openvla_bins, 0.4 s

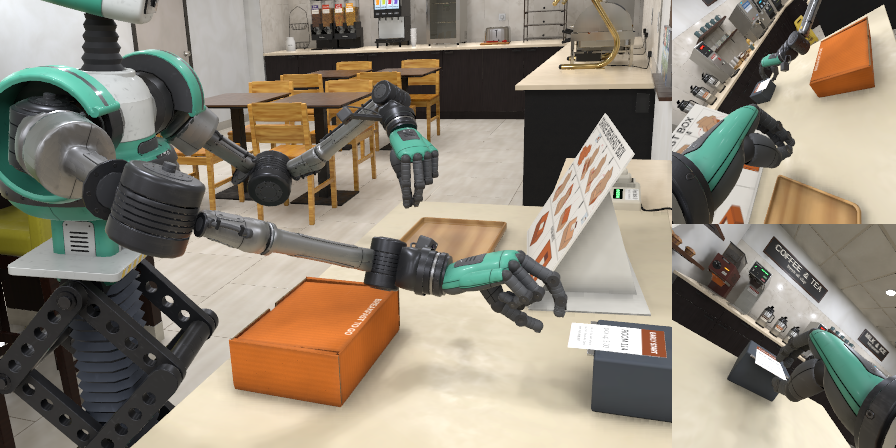R 275 118 944, 71 70 -7, 60 -66 -46, 24, tips 15 28 124, 24 67 126, 6 66 126, -10 40 66, -22 39 59. L 137 -44 1332, 10 99 11, -22 -9 97, 0, tips 15 -42 124, 24 -50 125, 5 -50 125, -10 -41 60, -22 -41 54. Base. Camera 495, -5 -96 -28

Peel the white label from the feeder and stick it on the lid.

150 141 123 120 134 109 62 128 128 128 128 128 128 128 128 128 128 128 128 128 128 128 128 128 128 128 128 128 0 128 128 128 128 128 128 128 128 128 128 128 128 128 128 128 128 128 128
